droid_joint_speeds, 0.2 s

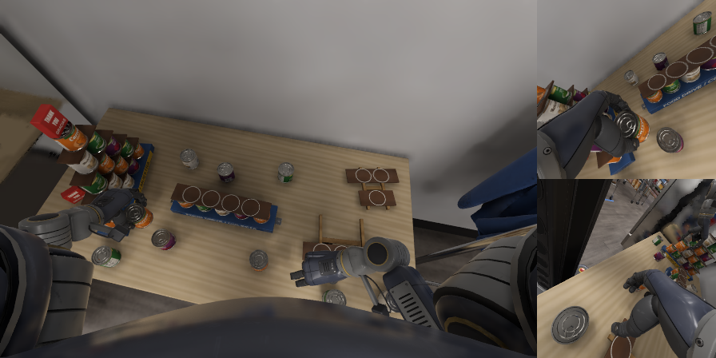R joints -31 -42 17 115 50 -72 -93, 149 -122 108, 1 0 -100, -11 99 0, 69, tips 15 5 125, 24 88 125, 6 88 125, -10 40 66, -21 39 59. L joints 97 90 -146 112 -7 -13 84, 309 368 174, 0 0 -100, -99 14 0, 49, tips 15 -14 124, 24 -78 125, 6 -79 125, -10 -43 56, -22 -42 51. Torso joints 688. Base. Head 0 63. Camera 94 1 809, 45 0 -89, 0 -100 0

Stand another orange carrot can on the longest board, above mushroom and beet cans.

[-0.28, -0.17, 0.31, -0.13, 0.26, -0.30, -0.70, 0.29, 0.000, 0.000, 0.000, 0.000, 0.000, 0.000, 0.000, 0.000, 0.000, 0.000, 0.000, 0.000, 0.000, 0.000, 0.000, -0.39, 0.00, -0.04, -0.03, -0.07, 0.26, -0.20, 0.64, 0.000, 0.000, 0.000, 0.000, 0.000, 0.000, 0.000, 0.000, 0.000, 0.000, 0.000, 0.000, 0.000, 0.000, 0.000, 0.000, 0.000, 0.000, 0.00, 0.00, 0.00]
